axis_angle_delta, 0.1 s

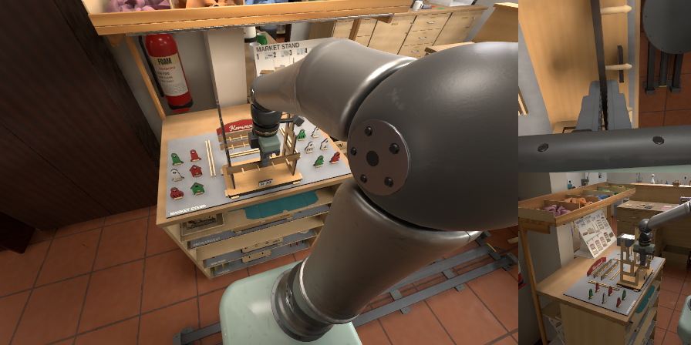R 397 0 117, 0 1 -100, -100 0 0, 5. Base. Camera 7 129 551, 62 -18 -76, -28 -96 0

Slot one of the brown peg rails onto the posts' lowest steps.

position: 0.0 0.0 -0.4; gripper: 0.0
base: 0.0 0.0 0.0
